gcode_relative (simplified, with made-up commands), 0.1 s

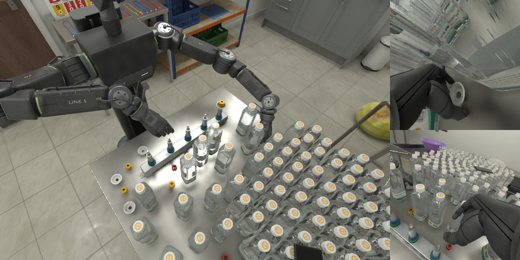R 463 -49 250, -6 41 -91, 99 15 0, 18, tips 12 18 105, 13 61 105, 6 36 62, -8 34 55, -18 33 50. L 659 343 15, 15 9 -98, -50 87 0, 30, tips 13 -9 104, 13 -68 105, 6 -37 63, -8 -34 55, -18 -33 50. Base. Camera 831 -242 823, -43 38 -82, 64 77 3

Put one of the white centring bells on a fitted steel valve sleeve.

T1 G91 G1 X0.0 Y0.0 Z0.0 A0.0 B0.0 C0.0 S18.0
T2 G91 G1 X0.1 Y0.7 Z-0.1 A0.0 B0.0 C0.0 S24.6
T2 M100 (index) 0.0 1.2 0.0
